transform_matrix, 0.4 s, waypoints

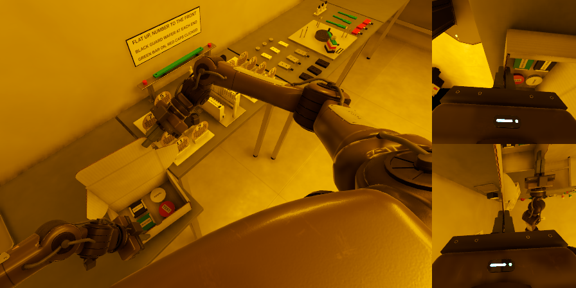R 519 -17 283, -14 89 -44, -99 -15 1, 2. L 340 105 66, 6 -34 -94, 99 16 0, 3. Base. Camera 118 -33 797, 48 -26 -83, -47 -88 0
right matrix: 0.057 -0.988 -0.144 0.519 -0.434 -0.155 0.887 -0.017 -0.899 0.012 -0.438 0.283; gripper: 0.002
left matrix: -0.149 0.987 0.056 0.340 0.928 0.159 -0.336 0.105 -0.341 0.002 -0.940 0.066; gripper: 0.003
base: 0.000 0.000 0.000

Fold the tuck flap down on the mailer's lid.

right matrix: 0.409 -0.912 0.033 0.498 -0.382 -0.139 0.914 -0.021 -0.829 -0.386 -0.405 0.278; gripper: 0.000
left matrix: -0.148 0.987 0.060 0.340 0.928 0.160 -0.336 0.105 -0.341 0.006 -0.940 0.059; gripper: 0.000
base: 0.000 0.000 0.001
